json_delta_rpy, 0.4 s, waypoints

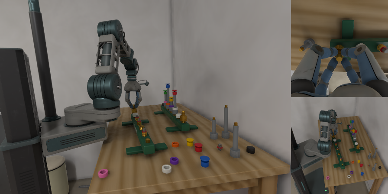R 402 106 937, 0 0 -100, -92 -39 0, 19, tips 0 -19 157, 18 0 157, 0 19 157, -18 0 157. Base. Camera -64 -806 1150, 52 84 -16, 85 -53 -6

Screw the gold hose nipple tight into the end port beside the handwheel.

{"arm": {"position": {"x": -0.1, "y": -0.2, "z": 0.2}, "rotation": {"roll": -0.2, "pitch": -0.4, "yaw": -17.2}, "grip": 0.06, "thumb": {"thumb_x": 0.0, "thumb_y": 1.2, "thumb_z": 0.2}, "index": {"index_x": -2.1, "index_y": 0.0, "index_z": -0.7}, "middle": {"middle_x": 0.0, "middle_y": -6.1, "middle_z": 0.1}, "ring": {"ring_x": 2.0, "ring_y": 0.0, "ring_z": -0.6}}, "base": {"forward": 0.1, "left": 0.0, "turn_left": 0.0}}
